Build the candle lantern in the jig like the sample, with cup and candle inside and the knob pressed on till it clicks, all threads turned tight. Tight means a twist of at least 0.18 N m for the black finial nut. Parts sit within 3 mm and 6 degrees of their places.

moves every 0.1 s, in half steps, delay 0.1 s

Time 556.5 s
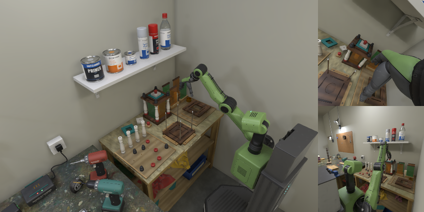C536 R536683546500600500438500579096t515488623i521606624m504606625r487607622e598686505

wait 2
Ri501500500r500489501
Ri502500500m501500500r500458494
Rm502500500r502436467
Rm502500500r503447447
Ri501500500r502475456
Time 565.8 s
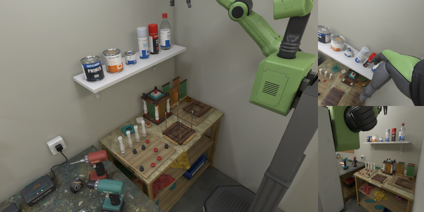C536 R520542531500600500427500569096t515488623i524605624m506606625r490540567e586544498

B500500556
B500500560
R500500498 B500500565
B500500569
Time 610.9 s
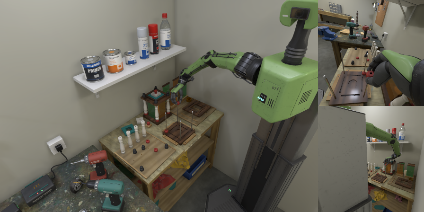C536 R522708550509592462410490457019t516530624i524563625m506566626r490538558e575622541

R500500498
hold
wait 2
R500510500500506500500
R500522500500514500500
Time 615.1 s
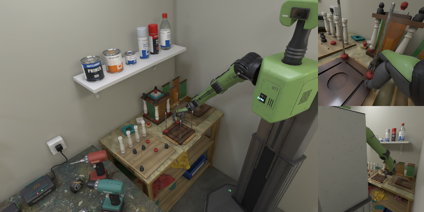C536 R522754550476592468410491542037t515521624i524572625m506573625r490540566e587658522

R509456516500482500500
R501442520502474502500
R489428525508466504500
R479424521514460505500
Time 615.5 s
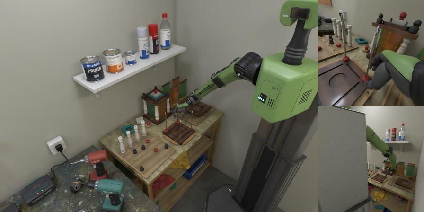C536 R524745553481592466405491529041t515519624i524575625m506576625r490540566e589650529

R473430513518456507500
R468434506518456509500
R462436498519456511500
R449436487519456513500
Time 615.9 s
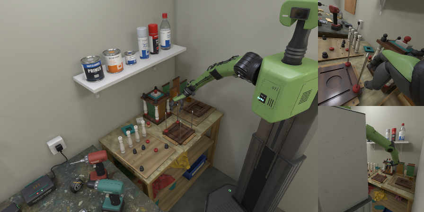C536 R518730557486595473401485497041t515519624i524575625m506576625r490540566e584639536

R437436475517458515500
R428444454509466518500
R425456436503474516500
R422474422497490514500
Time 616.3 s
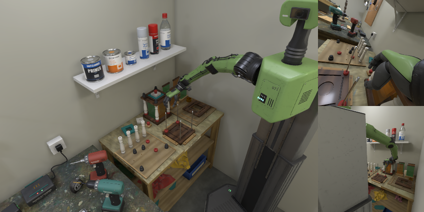C536 R505717552483596479409476466041t515519624i524575625m506576625r490540566e577631538

R420486418493506512500
R416494420490520508500
R416496426490530506500
R427504434490538504500
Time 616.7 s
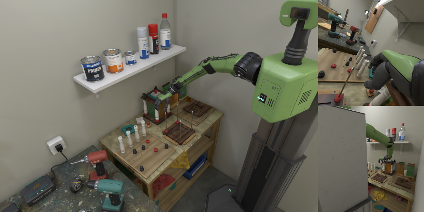C536 R488713535475594476411468468041t515519624i524575625m506576625r490540566e573631537

R441512439490542500500
R461522442488546497500
R477530441486546493500
R491532436484546491500
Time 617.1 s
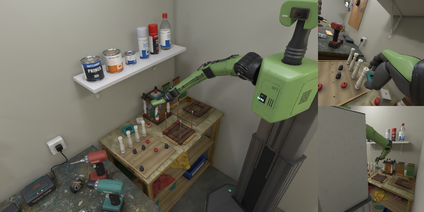C536 R475716521467592477406467503041t515519624i524575625m506576625r490540566e574641532

R497530432484546491500
R503524430481546489500
R508518427481544487500
R514510427483544487500
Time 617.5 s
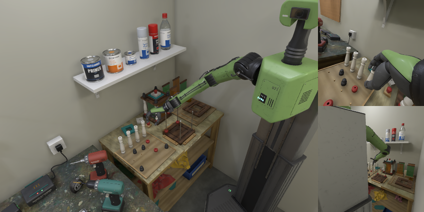C536 R474721508466591477409475534041t515519624i524575625m506576625r490540566e576650527

R520506427483542485500
R524500427481540485500
R526494429483538485500
R525492441487530489500
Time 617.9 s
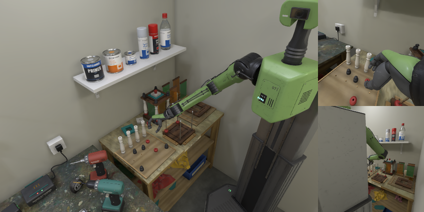C536 R478722490468591474425492565041t515519624i524575625m506576625r490540566e578662515

R520494459490520491500
R511498479496510494500
hold
R502502498500500500500
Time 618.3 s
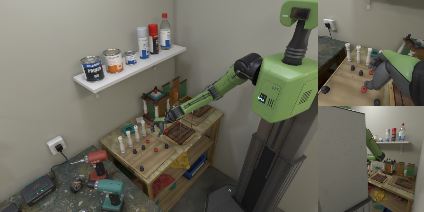C536 R481721483469591473434500575041t515519624i524575625m506576625r490540566e578665512

hold
hold
R500508500e500508500
R500522500e500522500
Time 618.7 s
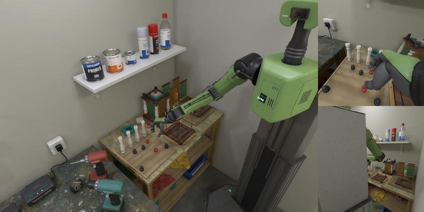C536 R482721483470591473434500575041t515519624i524575625m506576625r490540566e578665512

R500538500e500538500
R500550500e500546498
R500558498e502552494
R500554498e500550496
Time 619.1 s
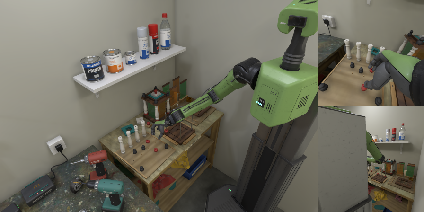C536 R482730483470591473434500575041t515519624i524575625m506576625r490540566e578675511

R500550498e500548498
R500546500e500546500
R500546500e500546500
R500544500e500546500
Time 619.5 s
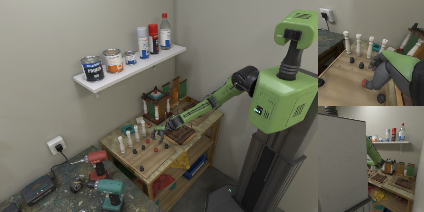C536 R481741483470591473433500575041t515519624i524575625m506576625r490540566e578685511

R502538498e500544502
R502524498e500532504
Re500514502
hold
